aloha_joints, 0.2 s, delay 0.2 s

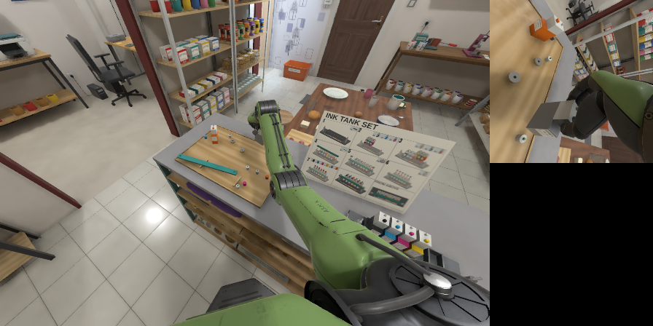R joints 52 4 62 -68 -42, 755 -229 134, 23 -45 -86, 88 48 -2, 36, tips 15 22 124, 24 73 125, 7 73 125, -10 41 57. Torso joints 730. Base. Camera 128 -17 622, 65 -14 -75, -21 -98 0
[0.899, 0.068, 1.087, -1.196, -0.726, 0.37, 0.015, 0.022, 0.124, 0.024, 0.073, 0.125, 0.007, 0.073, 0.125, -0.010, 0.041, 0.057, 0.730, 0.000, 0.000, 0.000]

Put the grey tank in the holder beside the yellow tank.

[0.927, 0.118, 1.388, -1.676, -0.602, 0.22, 0.016, 0.042, 0.119, 0.023, 0.062, 0.123, 0.006, 0.064, 0.123, -0.010, 0.043, 0.056, 0.730, 0.000, 0.000, 0.000]
